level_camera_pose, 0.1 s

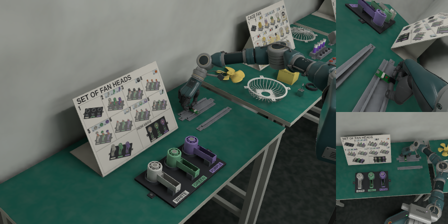R 172 1023 1502, 0 100 0, -65 0 -76, 10, tips 18 29 106, 17 65 108, 7 44 74, -10 40 66, -21 40 59. Base. Camera 1035, 4 57 82, 100 -7 0
R543756626500600500435500424010t500500500i500500500m500500500r500500500l500500500 B500500500

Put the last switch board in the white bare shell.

R543756626500600500435500424003t500505500i501495500r500501499
